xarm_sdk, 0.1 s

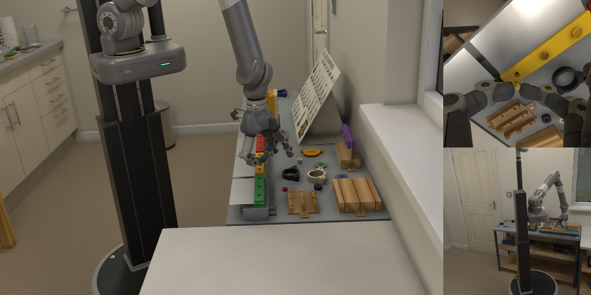R 474 250 857, 1 0 -100, -31 95 0, 5, tips 0 -16 158, 30 100 174, 0 13 160, -30 102 173. Base. Camera 1583 -362 1457, -84 37 -39, 44 89 -10
arm.set_servo_cartesian([474.4, 249.5, 857.3, 179.9, 0.4, -162.2])
arm.set_gripper_position(31)
arm.move_thumb(0.0, -15.8, 157.7)
arm.move_index(30.3, 100.2, 174.0)
arm.move_middle(0.0, 13.0, 160.1)
arm.move_ring(-30.3, 102.0, 172.6)
base.move(0.0, 0.0, 0.0)

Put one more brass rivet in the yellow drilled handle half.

arm.set_servo_cartesian([469.7, 246.4, 853.2, 179.9, -0.2, -162.4])
arm.set_gripper_position(0)
arm.move_thumb(0.0, -12.8, 155.8)
arm.move_index(30.3, 100.0, 174.2)
arm.move_middle(0.0, 8.2, 157.6)
arm.move_ring(-30.3, 100.9, 173.0)
